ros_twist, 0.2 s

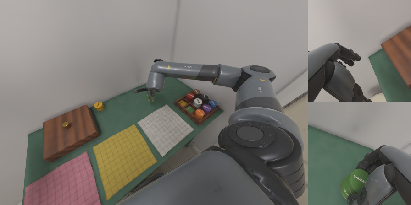R 550 -216 911, 4 -1 -100, 94 -33 5, 44, tips 16 15 123, 26 76 125, 6 75 125, -13 42 57. L 420 438 1059, 0 -1 -100, -96 -26 0, 96, tips 17 13 122, 29 -106 123, 6 -107 125, -18 -107 121. Base. Head -26 49. Camera 121 -34 1378, 59 -29 -75, -44 -90 0

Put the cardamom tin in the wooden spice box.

right_twist: {linear: {x: -0.084, y: -0.125, z: 0.004}, angular: {x: -0.02, y: 0.00, z: -0.15}}
right_gripper: {position: 0.030}
right_thumb: {thumb_x: 0.000, thumb_y: 0.000, thumb_z: 0.000}
right_index: {index_x: 0.000, index_y: 0.000, index_z: 0.000}
right_middle: {middle_x: 0.000, middle_y: 0.000, middle_z: 0.000}
right_ring: {ring_x: 0.000, ring_y: 0.000, ring_z: 0.000}
left_twist: {linear: {x: 0.000, y: 0.000, z: 0.000}, angular: {x: 0.00, y: 0.00, z: 0.00}}
left_gripper: {position: 0.096}
left_thumb: {thumb_x: 0.000, thumb_y: 0.000, thumb_z: 0.000}
left_index: {index_x: 0.000, index_y: 0.000, index_z: 0.000}
left_middle: {middle_x: 0.000, middle_y: 0.000, middle_z: 0.000}
left_ring: {ring_x: 0.000, ring_y: 0.000, ring_z: 0.000}
cmd_vel: {linear: {x: 0.000, y: 0.000}, angular: {z: 0.00}}
head: {pan: 0.00, tilt: 0.00}
